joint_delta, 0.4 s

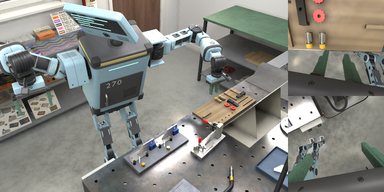R joints 25 122 12 98 126 -103 14, 336 -482 426, 0 0 -100, 0 -100 0, 110. L joints 101 105 -93 120 87 -80 15, 282 531 107, 0 -1 -100, 1 -100 1, 32. Torso joints 471. Base. Camera 1329 -505 1125, -71 37 -59, 48 88 -2

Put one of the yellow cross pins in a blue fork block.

L489534469393510547466500 B500500500
